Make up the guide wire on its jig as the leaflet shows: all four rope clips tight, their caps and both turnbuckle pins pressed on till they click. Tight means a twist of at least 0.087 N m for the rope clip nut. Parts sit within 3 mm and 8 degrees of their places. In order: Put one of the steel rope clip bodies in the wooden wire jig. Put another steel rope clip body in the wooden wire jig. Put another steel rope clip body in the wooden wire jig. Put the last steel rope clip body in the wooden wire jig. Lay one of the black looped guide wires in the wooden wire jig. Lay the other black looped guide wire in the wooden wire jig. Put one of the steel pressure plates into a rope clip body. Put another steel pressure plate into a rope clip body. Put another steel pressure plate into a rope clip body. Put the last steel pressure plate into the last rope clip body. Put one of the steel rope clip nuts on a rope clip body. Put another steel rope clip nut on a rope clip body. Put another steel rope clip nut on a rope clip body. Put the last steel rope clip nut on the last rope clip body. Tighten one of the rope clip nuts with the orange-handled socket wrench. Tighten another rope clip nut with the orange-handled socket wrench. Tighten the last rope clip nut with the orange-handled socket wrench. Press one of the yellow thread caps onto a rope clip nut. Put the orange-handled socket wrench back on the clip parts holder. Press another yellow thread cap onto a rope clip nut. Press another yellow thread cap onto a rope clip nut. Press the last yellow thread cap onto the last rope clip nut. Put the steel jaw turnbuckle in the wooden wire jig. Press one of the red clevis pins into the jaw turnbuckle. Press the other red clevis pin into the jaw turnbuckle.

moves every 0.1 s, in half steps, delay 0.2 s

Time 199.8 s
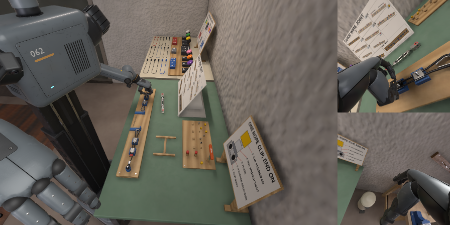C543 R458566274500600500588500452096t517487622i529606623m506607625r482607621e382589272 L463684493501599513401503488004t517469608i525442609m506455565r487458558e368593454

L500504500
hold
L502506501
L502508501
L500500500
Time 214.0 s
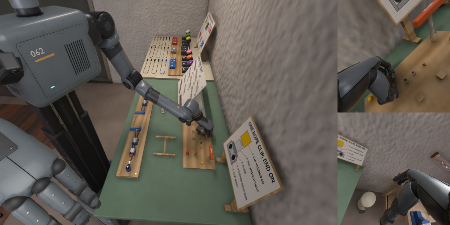C543 R458566274500600500588500452096t517487622i529606623m506607625r482607621e382589272 L557696407501600500403501523000t517466607i525444609m506456575r487460567e452622441

Lm500500497r500500497
Lt501497499i500503499
Lt500497499m500500497r500500497
Lm500500497r500500497
Lm500500497
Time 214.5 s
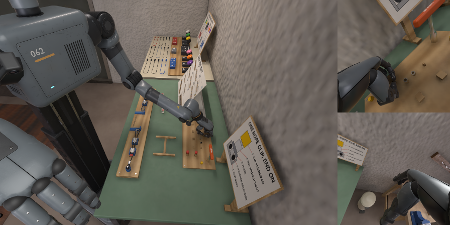C543 R458566274500600500588500452096t517487622i529606623m506607625r482607621e382589272 L557696408501600500403501523000t518466607i525445609m506456572r487460564e452622441

L500494500
L497482501r500499499
L483472496
L460472488
L434478480
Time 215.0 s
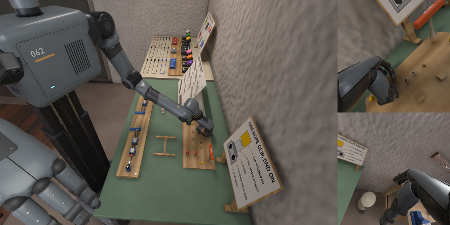C543 R459567274500600500588500452096t517487622i529606623m506607625r482607621e382589272 L556694408501600500403501523000t517466607i525446609m506456569r487459561e450622443

L415482472e430508525
L403484468e427504533
L397488467e426500534
L394490467e427496530
L393488466e431492531
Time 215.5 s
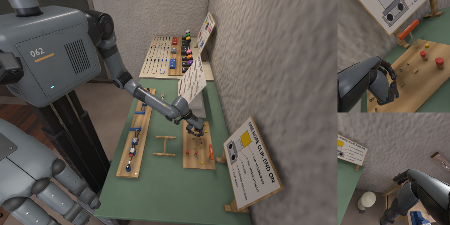C543 R458567273500600500588500452096t517487622i529606623m506607625r482607621e382589272 L535688401501600500403501523000t517466607i525446609m506456569r487459561e431624449

L394488464e435488528
L394490464e433486520
L394490467e441484523
L393488466e442482518
L393488466e437480511
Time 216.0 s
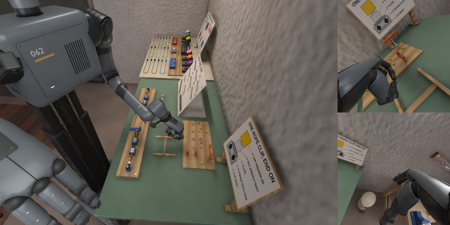C543 R458566274500600500588500452096t517487622i529606623m506607625r482607621e382589272 L506685392501600500403501523000t517466607i525446609m506456569r487459561e413621456

L395488465e450478517
L397490467e457478517
L399492468e449478507
L406492470e450478500
L417492473e467482506
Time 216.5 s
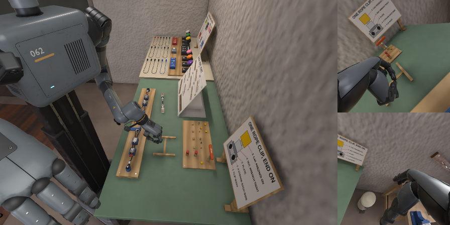C543 R458566274500600500588500452096t517487622i529606623m506607625r482607621e382589272 L478681383501600500403501523000t517466607i525446609m506456569r487459561e399615459

L431494477500500500500e485488512
L442500482e492492512
L457506488e492494504
L471510493e496496499
L485510494e497500498
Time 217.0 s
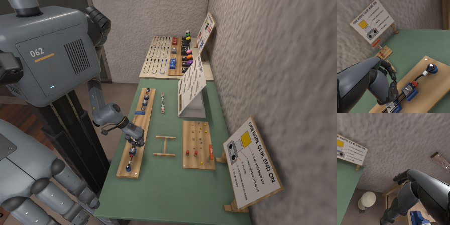C543 R458566274500600500588500452096t517487622i529606623m506607625r482607621e382589272 L458680377501600500403501523000t517466607i525446609m506456569r487459561e393612461

hold
hold
L500500500
hold
hold
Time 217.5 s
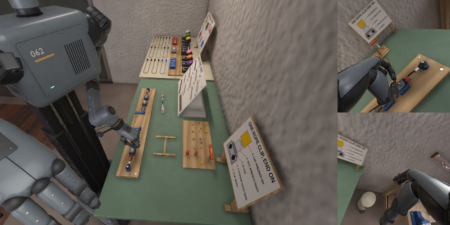C543 R458566274500600500588500452096t517487622i529606623m506607625r482607621e382589272 L455682376501600500403501523000t517466607i525446609m506456569r487459561e393612461

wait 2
L500502500
L501504498
L501506498
L501504498
L500502500
L500502500
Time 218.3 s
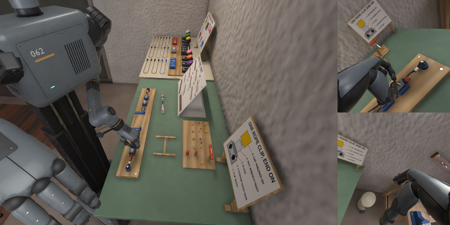C543 R458566274500600500588500452096t517487622i529606623m506607625r482607621e382589272 L455683376501600500403501523000t517466607i525446609m506456569r487459561e393612460

L500504500
hold
L500502500
L500502500
L500504500
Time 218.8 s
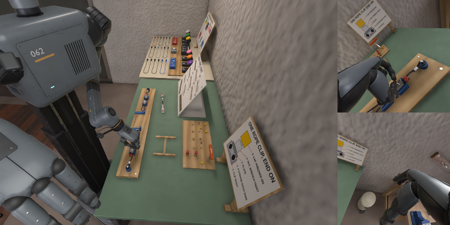C543 R458566274500600500588500452096t517487622i529606623m506607625r482607621e382589272 L455683376501600499403501523000t517466607i525446609m506456569r487459561e393612460

L500506500
L500506500
L500508500
L500508500
L500508500
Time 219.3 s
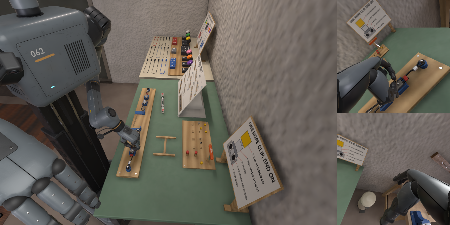C543 R458566274500600500588500452096t517487622i529606623m506607625r482607621e382589272 L455685376501600500403501523000t517466607i525446609m506456569r487459561e394613460

L500508500
hold
hold
hold
Lt501498499i500501499
